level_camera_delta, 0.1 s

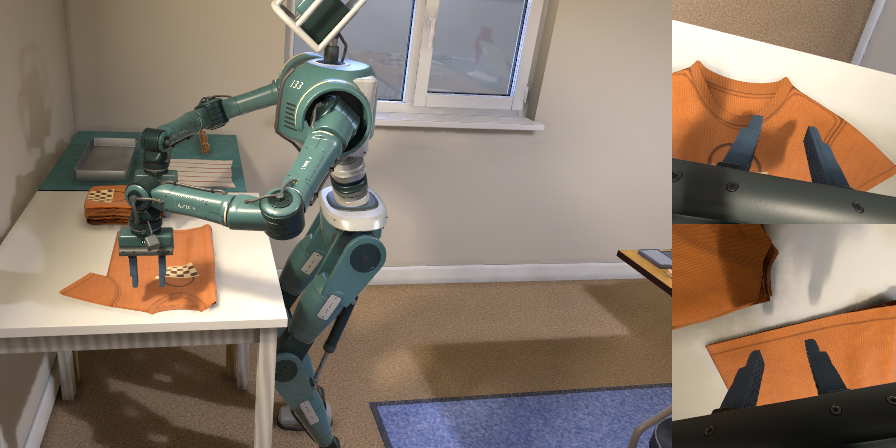R -441 684 1605, 0 100 0, 98 0 19, 46. L -361 685 1223, 1 100 1, -98 1 -19, 46. Base. Camera 1526, 3 39 92, 100 -8 0

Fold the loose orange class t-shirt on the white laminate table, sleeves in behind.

R485511497500500500500 L484511496500500501500 B500500500
